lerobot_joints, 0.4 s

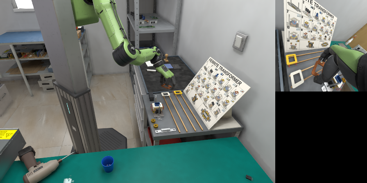R joints -25 42 106 -88 109, 278 -474 962, 3 -4 -100, -4 -100 4, 60, tips 15 6 124, 24 81 126, 6 81 125, -10 38 62. Torso joints 934. Base. Camera -546 -941 1519, 63 55 -54, 65 -76 -1
{"j1.pos": -24.7, "j2.pos": 41.8, "j3.pos": 106.5, "j4.pos": -87.7, "j5.pos": 109.2, "grip.pos": 62, "thumb_x.pos": 14.9, "thumb_y.pos": 6.3, "thumb_z.pos": 124.2, "index_x.pos": 23.9, "index_y.pos": 80.8, "index_z.pos": 125.7, "middle_x.pos": 6.3, "middle_y.pos": 81.0, "middle_z.pos": 125.2, "ring_x.pos": -9.6, "ring_y.pos": 38.1, "ring_z.pos": 62.1, "t1.pos": 934.4, "forward.pos": 0.0, "left.pos": 0.0, "turn_left.pos": 0.0}

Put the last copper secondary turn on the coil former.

{"j1.pos": -25.0, "j2.pos": 42.0, "j3.pos": 106.7, "j4.pos": -87.8, "j5.pos": 109.6, "grip.pos": 47, "thumb_x.pos": 15.7, "thumb_y.pos": 18.2, "thumb_z.pos": 123.8, "index_x.pos": 23.4, "index_y.pos": 74.7, "index_z.pos": 125.4, "middle_x.pos": 6.1, "middle_y.pos": 75.6, "middle_z.pos": 124.2, "ring_x.pos": -9.7, "ring_y.pos": 38.0, "ring_z.pos": 62.2, "t1.pos": 934.4, "forward.pos": 0.0, "left.pos": 0.0, "turn_left.pos": -1.1}
